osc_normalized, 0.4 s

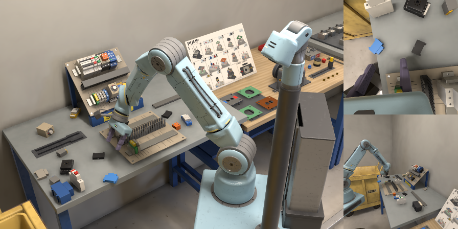R 557 -118 112, 38 39 -84, 75 -66 2, 59. Base. Camera 62 1122 1089, 16 -82 -55, -98 -17 -3

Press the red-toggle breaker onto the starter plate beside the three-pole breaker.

[0.318, 0.422, -0.024, -0.311, 0.281, 0.041, -0.63, 0.000, 0.000, 0.000]
